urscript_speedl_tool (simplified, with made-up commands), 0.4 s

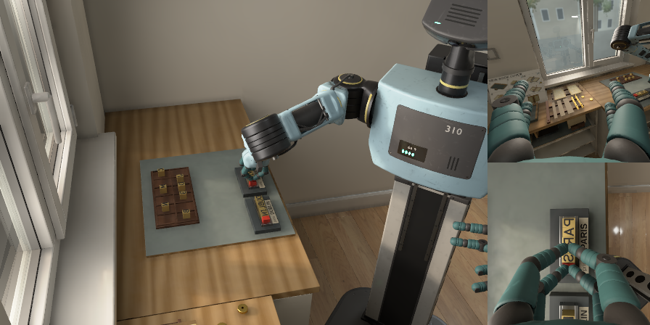R 26 971 1305, -12 92 38, 98 4 21, 0, tips 19 -7 131, 19 6 131, -19 6 130, -19 -6 130. L 409 662 638, -99 7 8, 9 14 99, 112, tips 19 66 131, 19 -66 131, -19 -66 131, -19 66 131. Base. Camera 1039, 0 58 81, 100 0 0

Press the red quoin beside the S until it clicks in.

right: speedl(in_tool([0.002, -0.003, -0.001, 0.00, 0.00, 0.00]), a=5)
right: rq_move(186)
right: set_thumb([0.000, -0.048, 0.002])
right: set_index([0.000, 0.055, 0.004])
right: set_middle([0.000, 0.052, 0.005])
right: set_ring([0.000, -0.053, 0.004])
left: speedl(in_tool([0.000, 0.001, 0.001, 0.00, 0.00, 0.00]), a=5)
left: rq_move(0)
left: set_thumb([0.000, 0.000, 0.000])
left: set_index([0.000, 0.000, 0.000])
left: set_middle([0.000, 0.000, 0.000])
left: set_ring([0.000, 0.000, 0.000])
set_base([0.000, 0.000, 0.000])
